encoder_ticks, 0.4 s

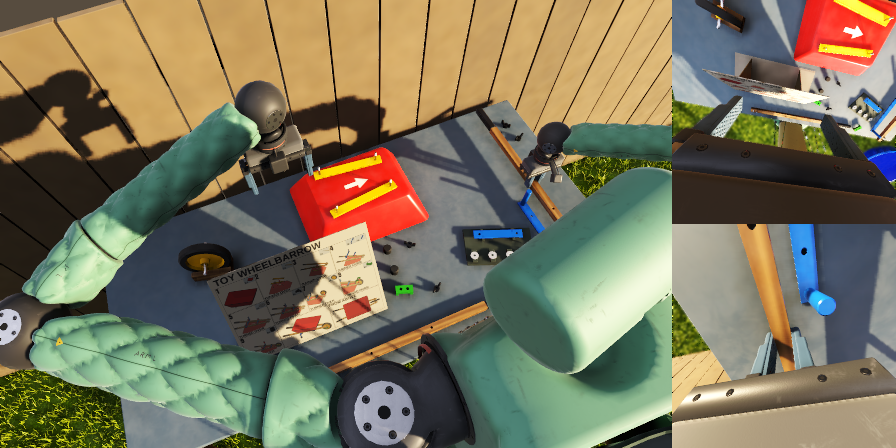R joints 51 73 -83 107 -111 65 38, 607 -502 47, 0 0 -100, 0 100 0, 21. L joints 97 60 -83 128 100 -98 69, 592 247 507, 0 0 -100, 0 -100 0, 110. Torso joints 792. Base. Camera -5 283 1303, 49 -11 -87, -35 -93 -8
2632,2876,1105,3263,788,2785,2477,21,3148,2735,1107,3504,3191,931,2828,110,792,0,0,2048

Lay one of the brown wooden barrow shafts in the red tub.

2690,2891,1152,3352,827,2896,2439,0,3148,2735,1107,3503,3191,931,2827,110,793,0,0,2048
